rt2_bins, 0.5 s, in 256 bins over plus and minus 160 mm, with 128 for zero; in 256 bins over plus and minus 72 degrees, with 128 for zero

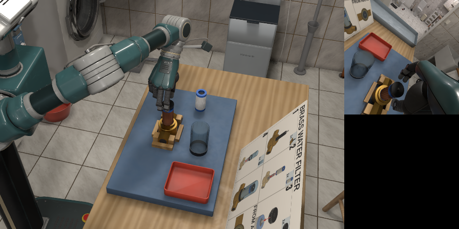R 489 93 173, 0 0 -100, -19 -98 0, 48, tips 15 16 124, 23 79 125, 7 79 125, -10 40 66, -21 39 59. Camera 628 -849 1061, -9 70 -70, 99 15 1

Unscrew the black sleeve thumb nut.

0 128 128 124 128 127 127 173 128 134 128 128 121 128 128 121 128 128 128 128 128 128 128
